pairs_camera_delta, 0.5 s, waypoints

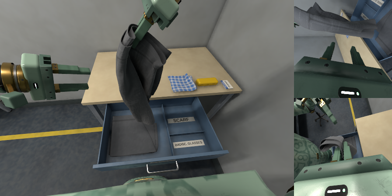R -36 -151 296, -62 53 58, -9 -78 62, 7. L -189 -57 340, 77 -10 63, -42 66 62, 50. Base. Head -6 52. Camera 1389, 0 -62 -79

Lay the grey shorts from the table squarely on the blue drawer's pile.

R: position x=+0 y=+2 z=+2 rotation rx=+0.0 ry=+1.3 rz=-1.1 grip=+1 | L: position x=-22 y=+3 z=-18 rotation rx=+0.1 ry=-0.1 rz=+0.2 | base forward=+0 left=+1 turn_left=+0.0 | head pan=-0.4 tilt=-0.4
